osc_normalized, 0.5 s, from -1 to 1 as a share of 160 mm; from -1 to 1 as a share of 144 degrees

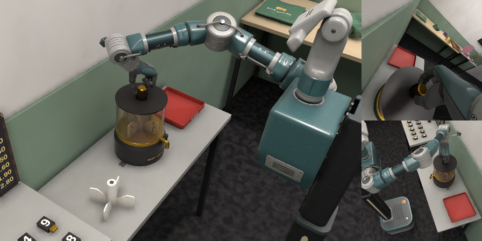R 594 -11 292, -2 0 -100, -25 -97 0, 34, tips 15 22 125, 24 71 125, 7 71 126, -10 40 66, -21 39 59. Base. Camera -39 868 1054, 36 -68 -64, -84 -53 10

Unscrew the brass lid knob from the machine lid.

[-0.002, -0.003, 0.000, -0.004, -0.001, -0.122, 0.76, 0.000, 0.042, 0.000, 0.000, -0.040, 0.000, 0.000, -0.014, 0.002, 0.000, 0.000, 0.000, 0.000, 0.000, 0.000, 0.000, 0.000, 0.000]
